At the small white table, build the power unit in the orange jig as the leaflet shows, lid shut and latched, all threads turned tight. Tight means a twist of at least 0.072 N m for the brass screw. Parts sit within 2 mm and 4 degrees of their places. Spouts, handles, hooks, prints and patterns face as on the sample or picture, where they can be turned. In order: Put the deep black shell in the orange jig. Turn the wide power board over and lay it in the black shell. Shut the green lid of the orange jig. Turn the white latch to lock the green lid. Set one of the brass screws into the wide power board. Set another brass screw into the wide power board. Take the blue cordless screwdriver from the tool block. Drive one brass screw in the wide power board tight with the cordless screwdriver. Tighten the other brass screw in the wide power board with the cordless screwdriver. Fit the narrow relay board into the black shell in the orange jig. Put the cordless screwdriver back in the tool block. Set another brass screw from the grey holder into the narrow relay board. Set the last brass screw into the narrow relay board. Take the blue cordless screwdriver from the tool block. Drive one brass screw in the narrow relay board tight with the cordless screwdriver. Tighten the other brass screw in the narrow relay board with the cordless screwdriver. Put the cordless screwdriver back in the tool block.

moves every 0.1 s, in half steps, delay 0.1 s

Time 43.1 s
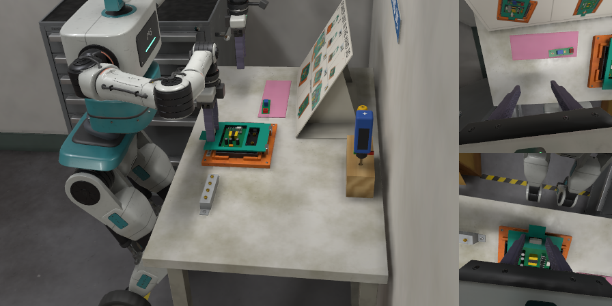C535 R469743621500600500516500599050e455669548 L493724701500600500492500400082e460645767

R500496500
hold
hold
R500498500500500500493
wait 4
R500496500
hold
hold
R500496500500510500500
R500496500500522500500
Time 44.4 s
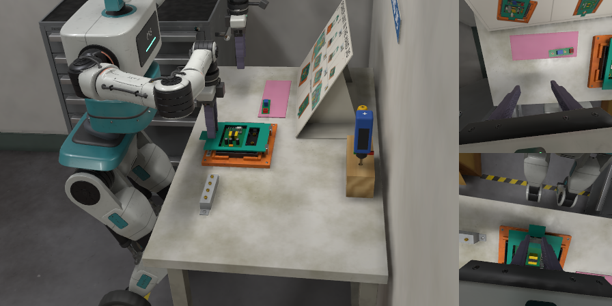C535 R469743621500600500517500599030e454669548 L493724701500600500492500400082e460644767

R500496500500538500500
R500496500500550500500
R500496500500560500500
R500496500500566500500e498488498
R500496500500568500500
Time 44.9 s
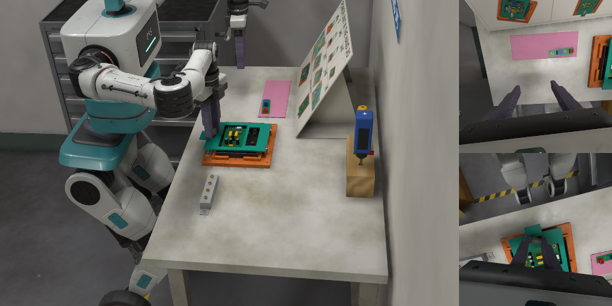C535 R469743621500600500558500581030e454669548 L493724701500600500492500400082e460644767

R500496500500568500500
R500496500500568500500
R500496500500568500500
R500496500500568500500
R500496500500564500500
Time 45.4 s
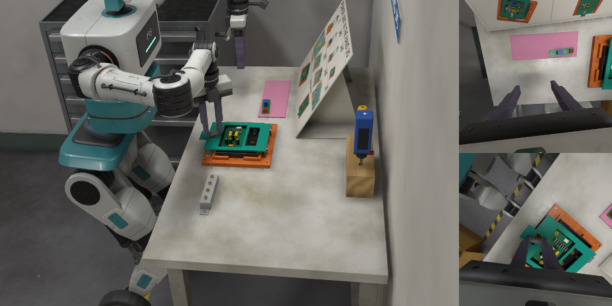C535 R469743621500600500596500529030e454668548 L493724701500600500492500400082e460645767

R500496500500556500500
R500496500500546500500
R500496500500532500500e500488504
R500496500500522500500
R500496500500512500500
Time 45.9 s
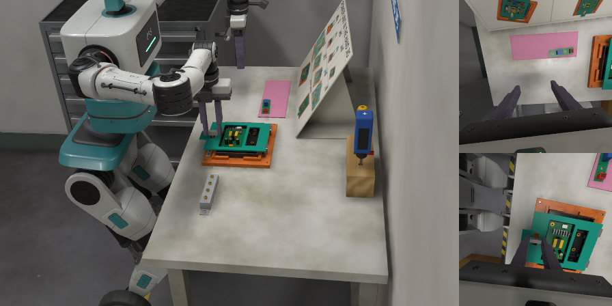C535 R469743621500600500599500486030e454667548 L493724701500600500492500400082e460644767

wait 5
R502494500
hold
hold
R500494500500504500512
hold
hold
hold
hold
R500502500
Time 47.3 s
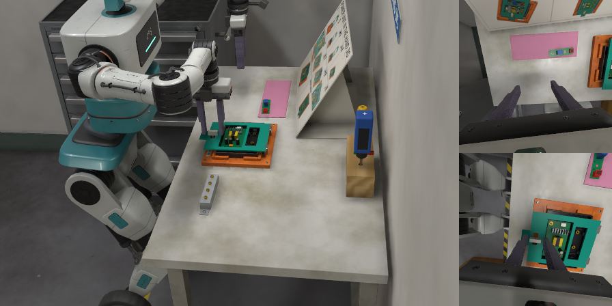C535 R469742621501600500598499482042e454666548 L493724701500600500492500400082e460644767

hold
hold
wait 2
R500502500
R500504500
hold
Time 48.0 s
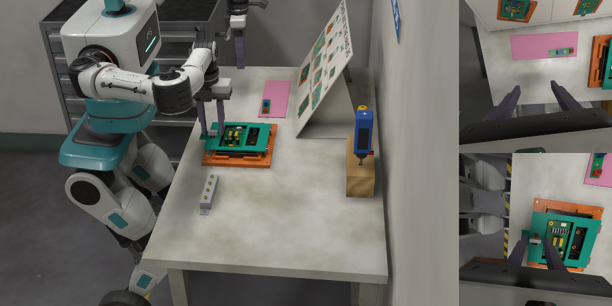C535 R469742621500600500598500482042e454666548 L493724701500600500492500400082e460644767

hold
hold
R500482498
R499466488
R499470452500498500500
R498480414 L500500500
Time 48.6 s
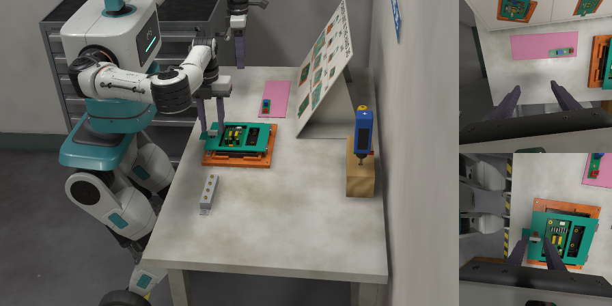C535 R469739620500600500598500482042e453665547 L493724701500600500492500400082e460644767

R499488388
R498490374
R497492370
R498492374498498500500e396508449
R499494390
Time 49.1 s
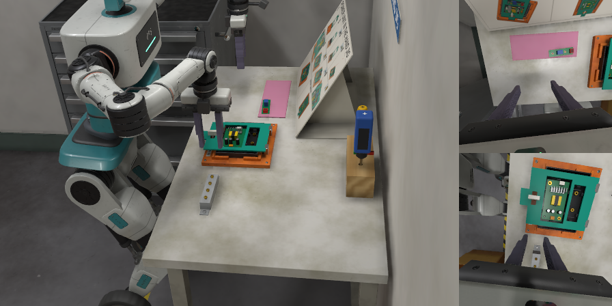C535 R469735586500600501599500483042e422668523 L493724701500600500492500400082e460645767

R500496410
R500506442
R500516474
R501512492
hold
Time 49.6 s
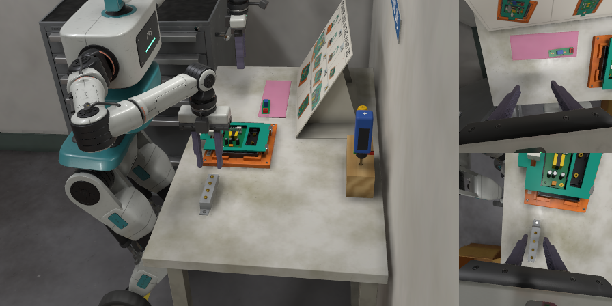C535 R469736569500600500599500484042e412670520 L493724701500600500492500400082e460645767

R500500500
hold
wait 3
R500510506500498500473
R501520512
R501524514
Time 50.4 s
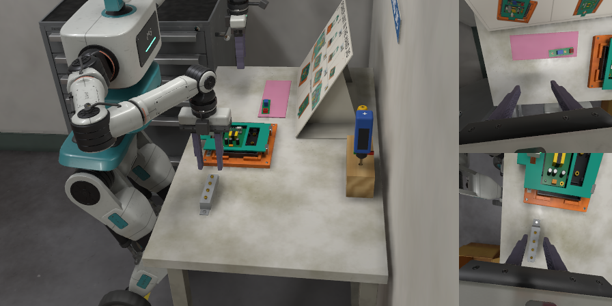C535 R469738570500600500599500484042e413671520 L493724701500600500492500400082e460645767

R501526514
R501524512
R500520506
R500518502
R500514500
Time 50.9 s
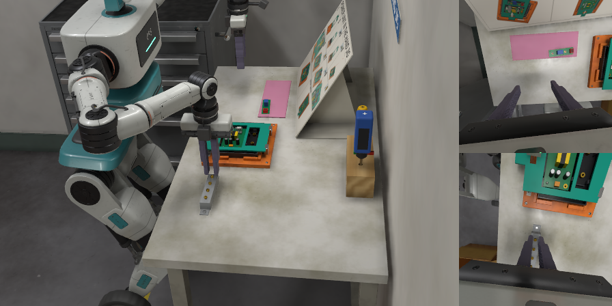C535 R469744573500600500599500484015e415672521 L493724701500600500492500400082e460645767

R500508500
hold
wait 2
R500500500500500500497
hold
hold
